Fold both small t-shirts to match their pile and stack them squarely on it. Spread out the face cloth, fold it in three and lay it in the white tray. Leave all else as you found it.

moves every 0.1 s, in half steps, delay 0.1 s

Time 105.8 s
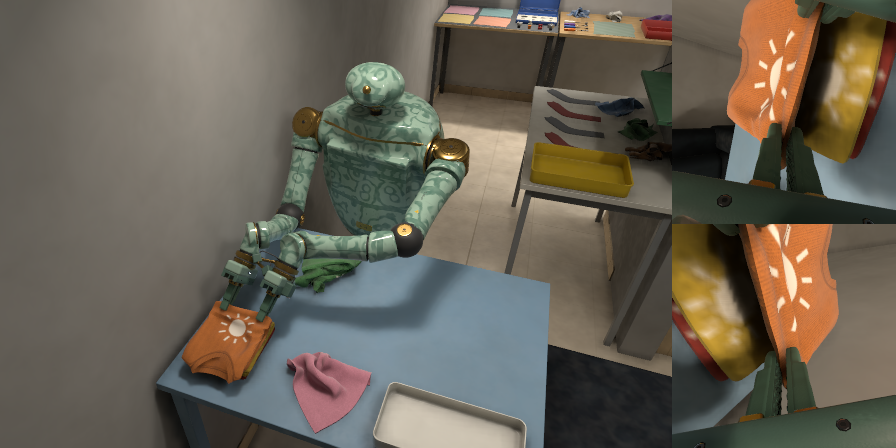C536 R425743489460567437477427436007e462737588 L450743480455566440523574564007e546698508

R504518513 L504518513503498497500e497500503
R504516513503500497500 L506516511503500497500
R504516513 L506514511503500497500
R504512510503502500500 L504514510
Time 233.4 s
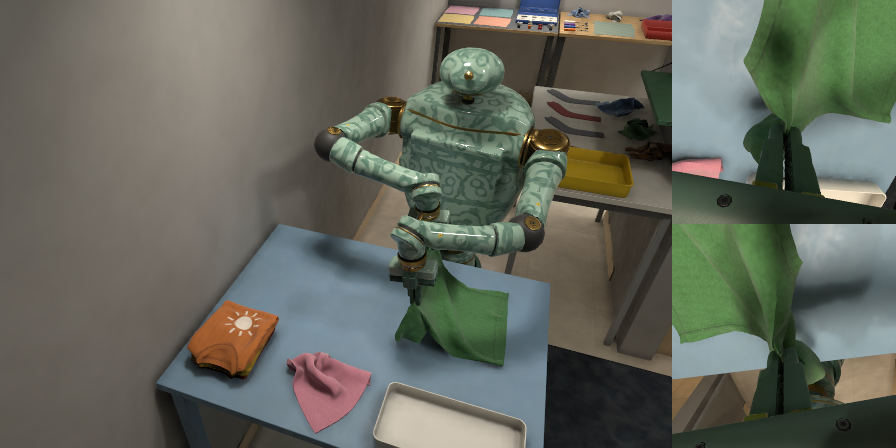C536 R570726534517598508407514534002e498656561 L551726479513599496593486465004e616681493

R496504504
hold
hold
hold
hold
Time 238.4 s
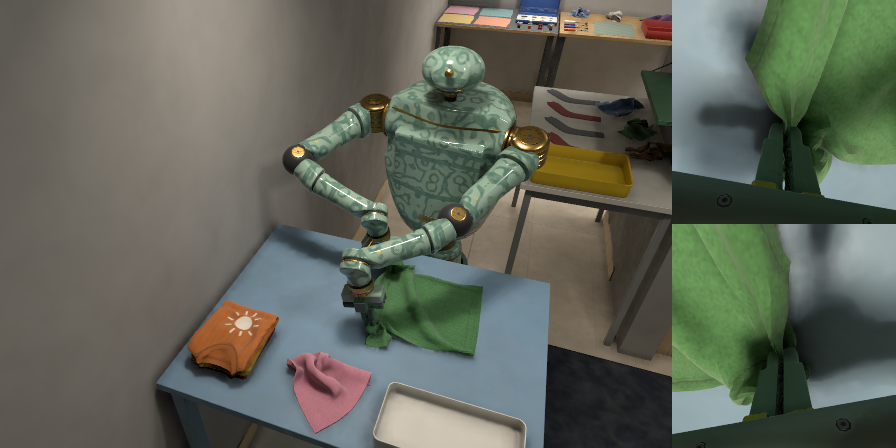C536 R541759545522598500411520542002e472679582 L524759490519598493594480474004e580691519

R503500500500502500506 L504500499
R506500497500500500505 L507500499500500500511
R510500496 L508500500
R510502496500500500506 L510502499500500500506
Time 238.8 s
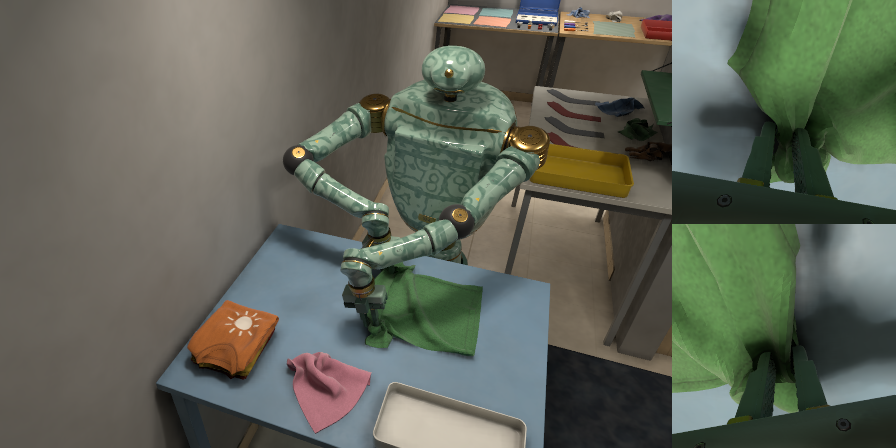C536 R542759544522598500412520542018e473680581 L525759490519598493594480474018e582692518

R509500497 L509502497
R503500500 L503500500
R497500503499500501500 L497498503
R491500506501500504500 L491498506501500504500
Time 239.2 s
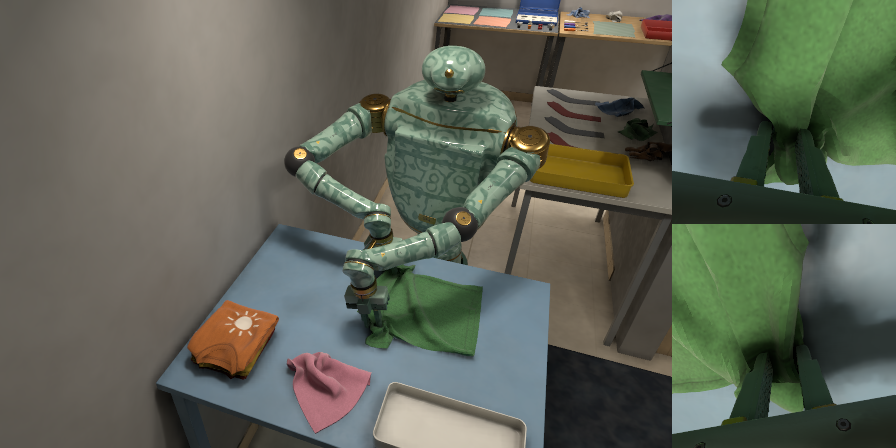C536 R543759544521598500411520542024e473680580 L526759489519598493594480474024e583692517

R486498508503500506500 L487498507503500506500
R480498508504500507500 L483498508503500506500
R476498510503500509500 L479498510503500509500
R476498513503500509500 L476498510503500511500
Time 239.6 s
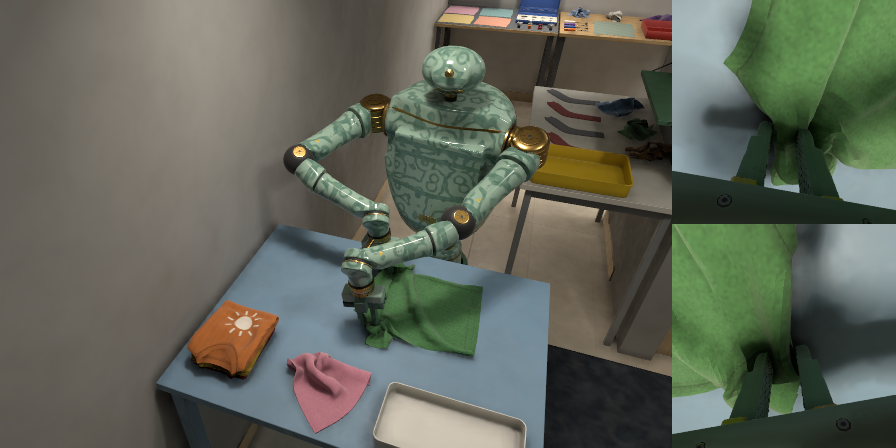C536 R538759546516599502411514543024e472678580 L522759491514599495595485474024e581692518

R476498513504500510500 L477498511504500510500
R476498510504500510500 L477498511504500510500
R477498508504500510500 L479498510503500509500
R482498507503500509500 L483498508503500509500
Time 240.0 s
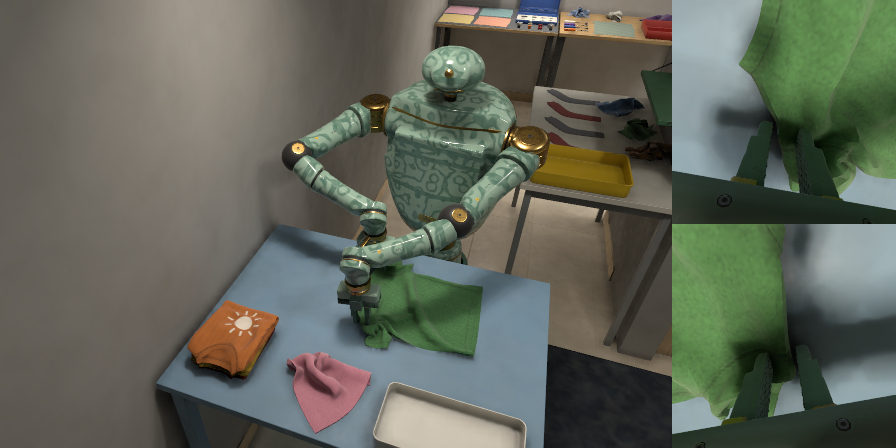C536 R533759548510599504410507543024e472676581 L517759493507600497596492474024e580691519

R487498504501500507500 L487496507501500507500
R492496500501498504500 L491494506501500504500
R496490499501496504500 L494488506501500504500
R496480496500496503503 L499480507501502504503
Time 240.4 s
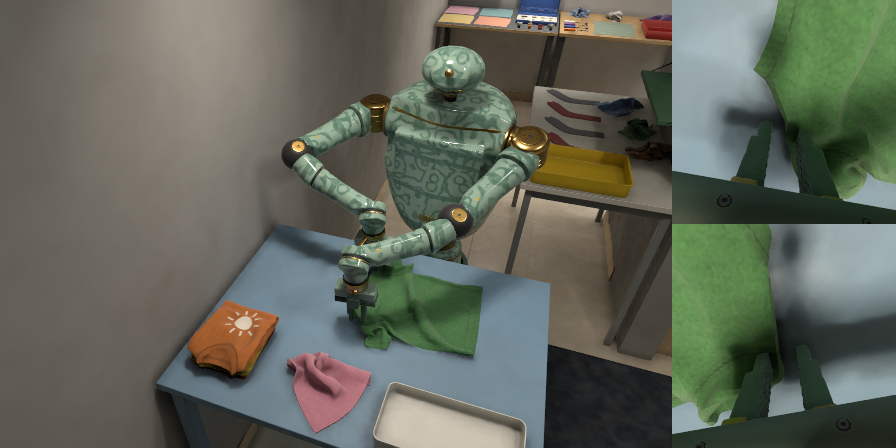C536 R531758548505600505409503542024e472674580 L514758494503600499596497473024e580691519

R496472496500494503500 L501474510
R496466496500492503504 L503468511503504503500
R497462494500492503500 L504462513
R497460491500494503500 L507464513501504501503
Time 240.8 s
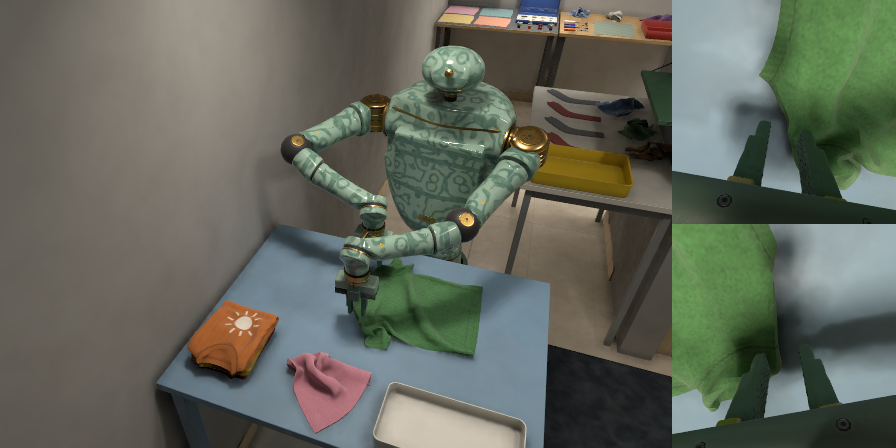C536 R530752547503600505407501537029e472669580 L515752496500600500596499471027e584692516

R494464491499496501500 L506466511
R496468490 L507468510500504500500
R497470489499498501500 L510470507500504500500e514490480
R499470484497498503500 L517470503
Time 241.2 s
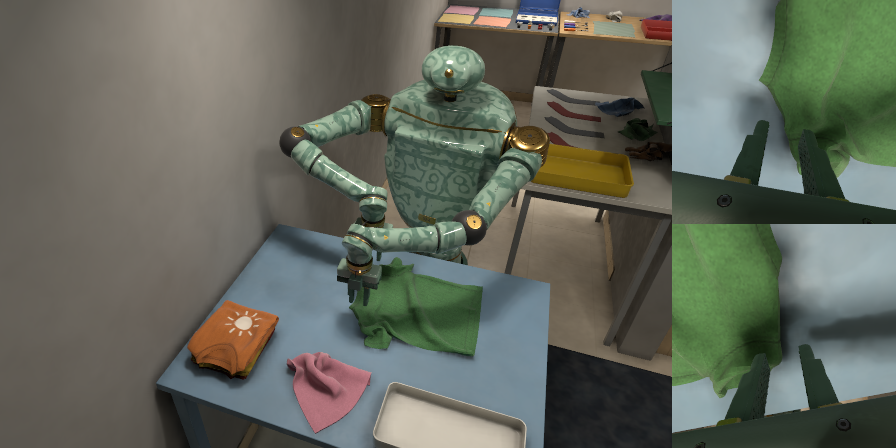C536 R529744545502600504406500535029e471663580 L516744499500600500595500468030e588691512

R500470483496500501500 L524470499501502499500
R502472482496500501500 L528472497501504499500
R502474482496500501500 L528474497
R502480484 L524478496500502500500
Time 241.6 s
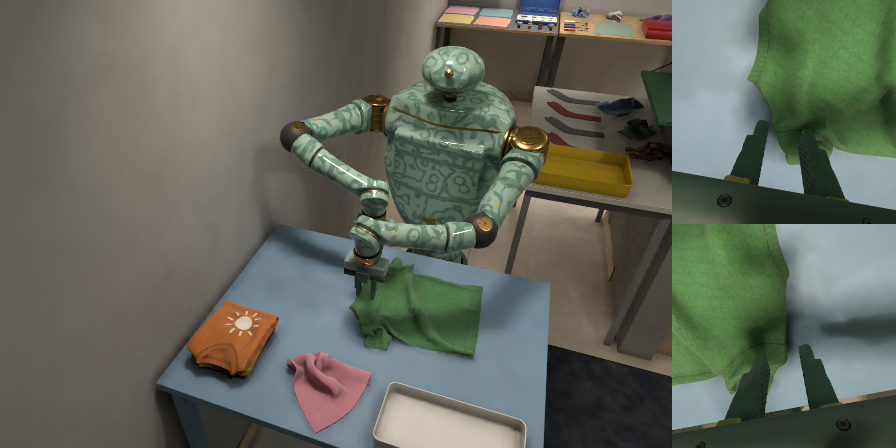C536 R529738541501600501406500534029e472659579 L521738498500600500594500466030e593690507

R503486489499500501500 L518486496
R503490494 L510492499
hold
L501498501
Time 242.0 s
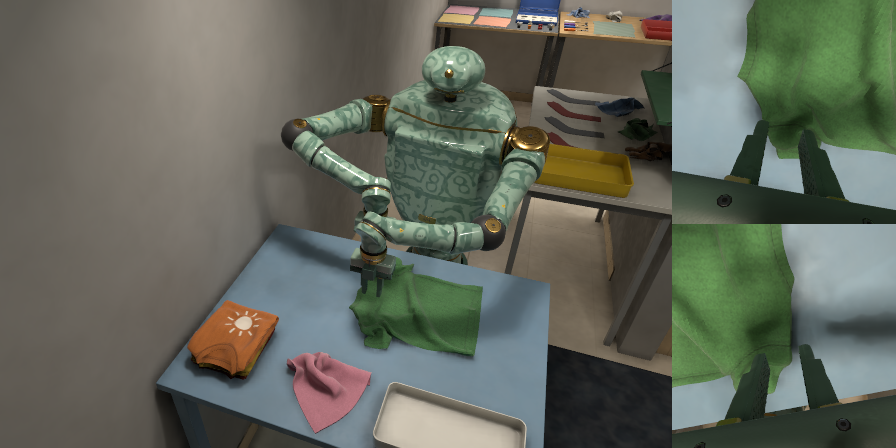C536 R529735539500600500406500534029e473657578 L524735498500600500594500466030e597689504

hold
R500500500
B501501505
B503505519
B506511536
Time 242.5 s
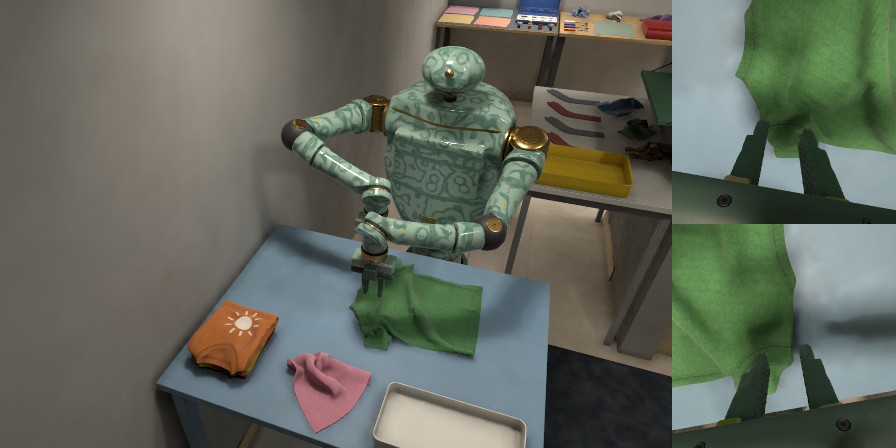C536 R531735536500600500405500532029e474657574 L528735496500600500595500468030e600689503

B508514548
B508515551
B507513544
B505508529
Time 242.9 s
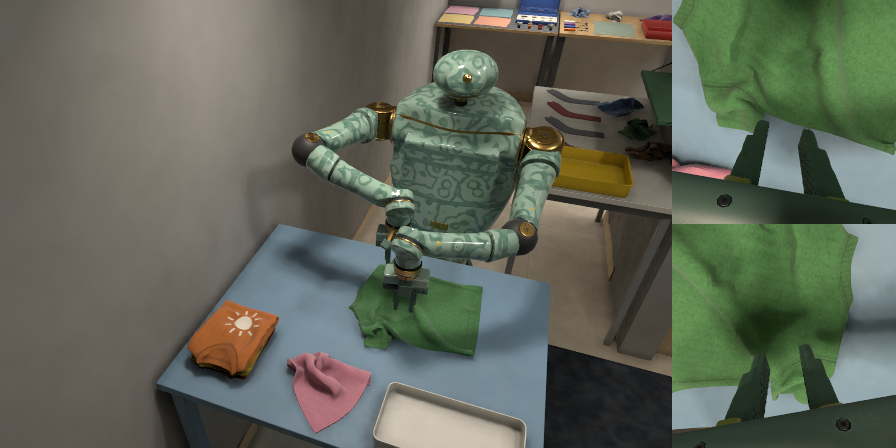C536 R545736523500600501402500519029e482657556 L547736482500600500598500481030e615689499

hold
hold
hold
hold
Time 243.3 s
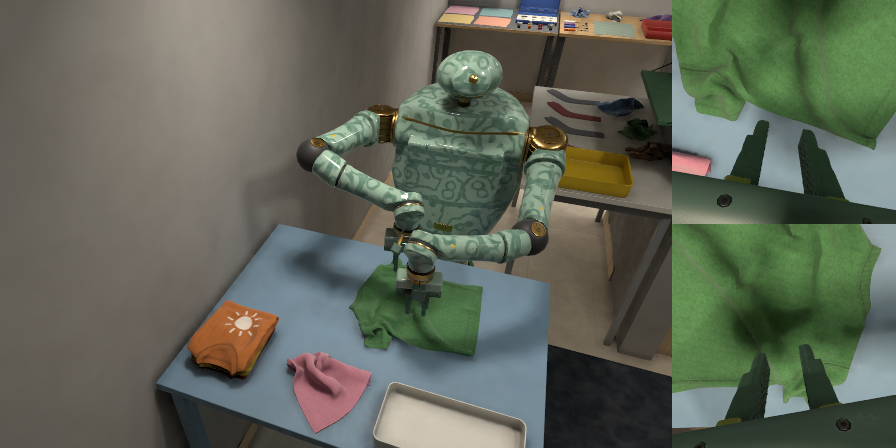C536 R548735520500600500401500516029e486657548 L552735480500600500599500484030e622689499

hold
hold
hold
R499498499500498500500 L503498500500498500500
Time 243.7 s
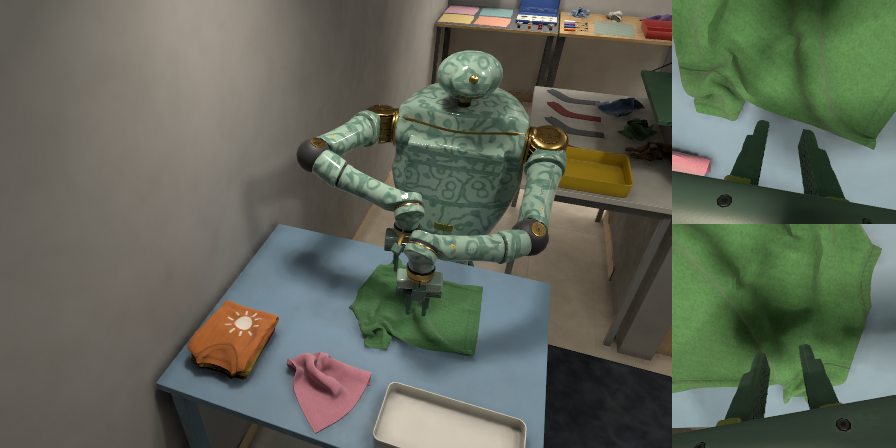C536 R549735520500600500401500516029e486657548 L552735479500600500599500484030e622689499

R499498496500496500500 L504498499500496500500
R496498493500492500500 L507498499500492500500
R493496490500488500500 L510496499500488500500
R490494484500484500500 L514494494500484500500
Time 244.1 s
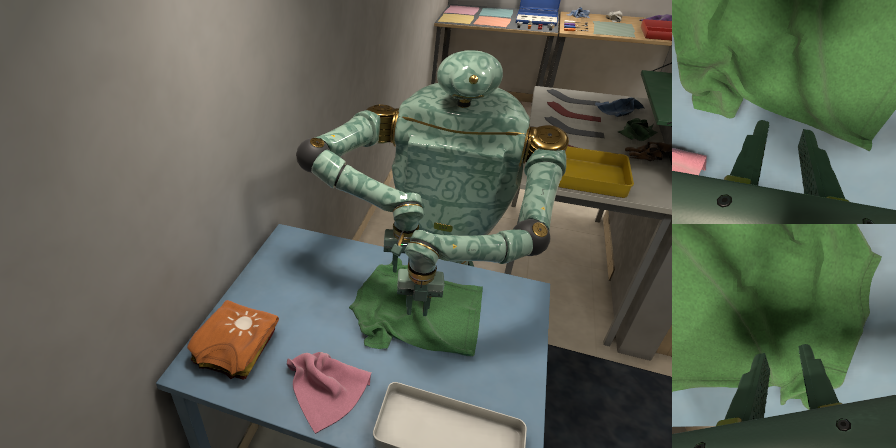C536 R548735519500600500401500511029e486657548 L553735479500600500599500489030e623689498

R489494480500482500500 L517494494500482500500
R489494477500478500500 L520494494500478500500
R486492474500476500503 L521494493500474500500
R483490472500474500500 L523492492500472500500
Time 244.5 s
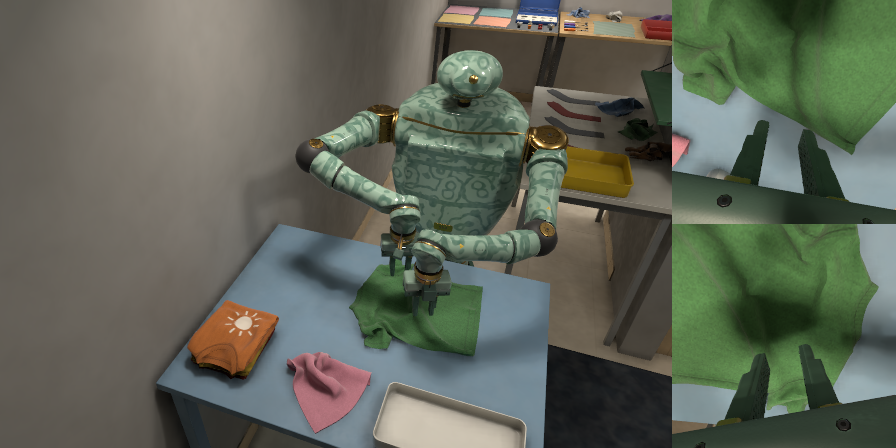C536 R545734514500600501400500496032e486658549 L557734478500600500600500504030e627688497

R482490470499470501500 L526492492500472500500
R482490467499468501500 L526490492501470499500
R482490467500468500500 L528490489501468499500
R480490466499466499500 L530490490500466500500
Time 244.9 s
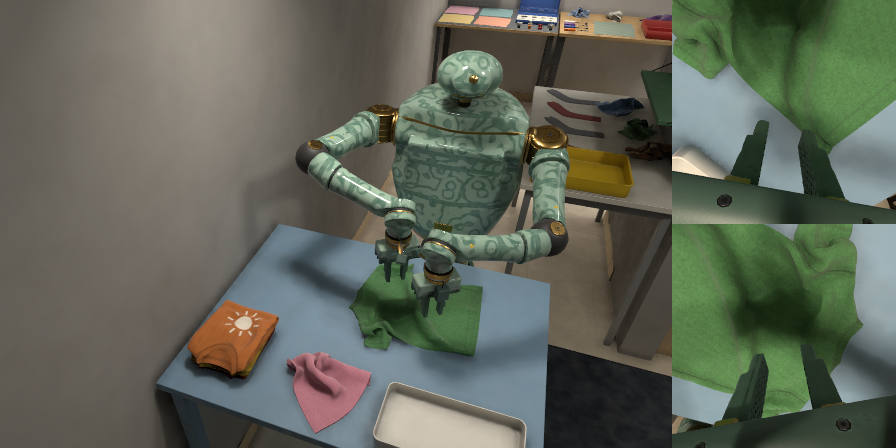C536 R541732507500600501404500473032e485659549 L562732476500600500596500527030e632686495

R479490464499466499503 L530490490500466500503
R479490464500466500500 L530490490500466500500
R478490463499466501500 L531490489500464500500
R478490463499466501500 L531490489501464499500
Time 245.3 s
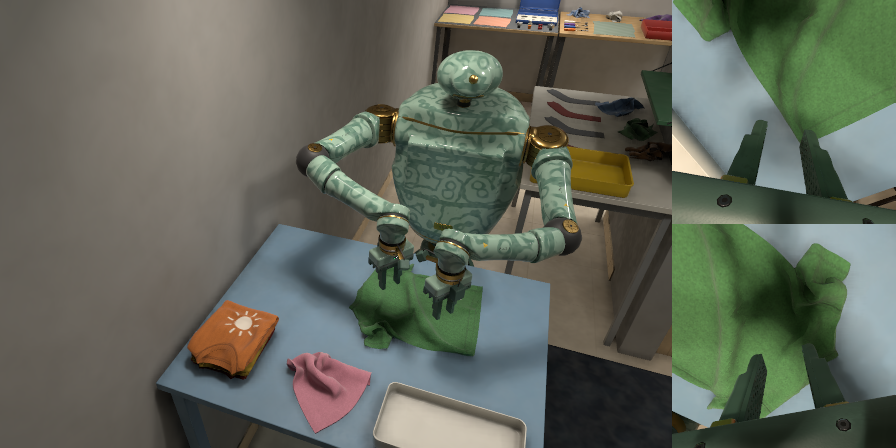C536 R537730499500600501414501449035e486661548 L569730473499600500586501552033e639684493

R479488464499464501500 L530490490501466499500
R480488466499466501500 L528490492500468500500
R480490466500468500500 L527490490500468500500
R482492467500468500500 L527492490500468500500
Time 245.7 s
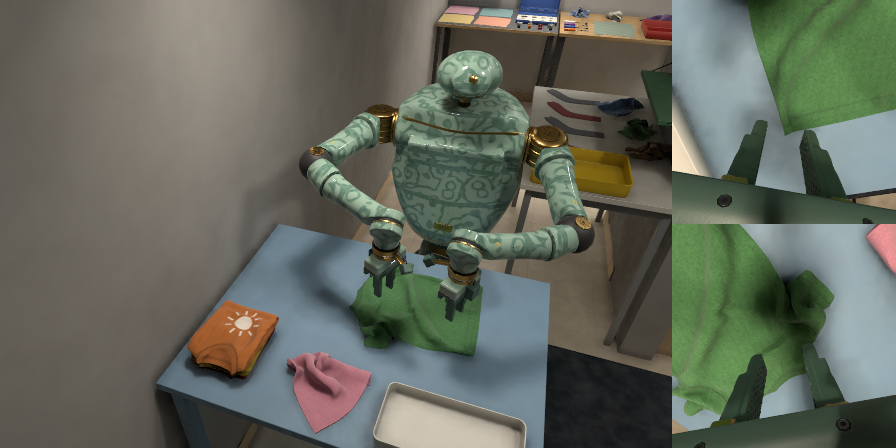C536 R532727489500600501433501426035e488664546 L576728471500600500567500574033e646680491

R482492470499470501500 L527492490501470499500
R483490472497472500500 L524492493501472499500
R483492474499474499500 L521492493500474500500
R486492477500478500500 L518492493500478500500
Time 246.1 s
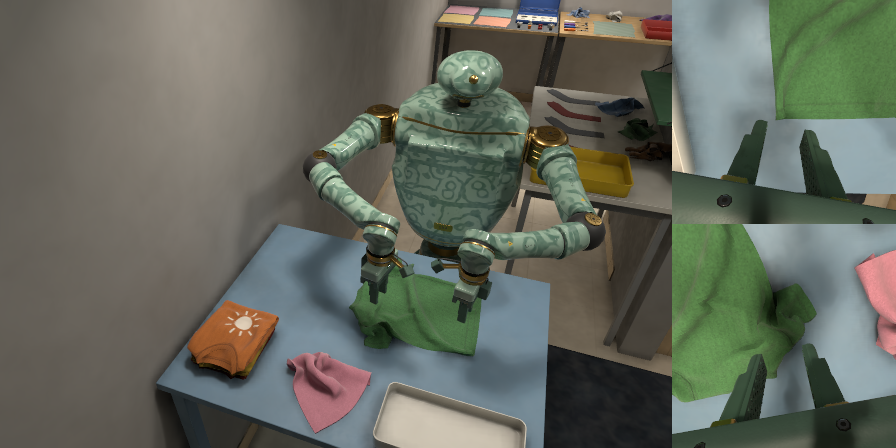C536 R529726483500600500449500414035e490665545 L581727469500600500551500586033e650678491

R489494480499482501503 L518494493500482500500
R492494483499484501500 L516494496500484500500
R492494486499486501500 L511494497499486499500
R494496491500490500500 L507496499500490500500
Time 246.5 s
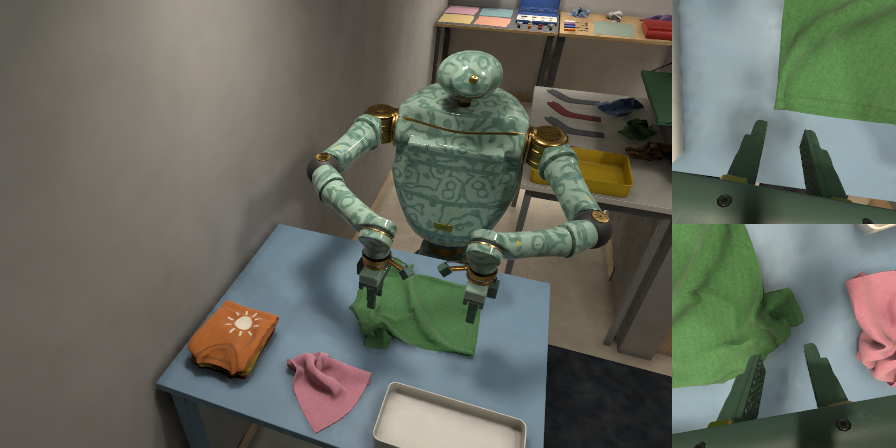C536 R526724478500600500463500407038e493666543 L585725467500600500537500593033e654676490

R497498494 L506498500
L503498500500498500500
hold
hold
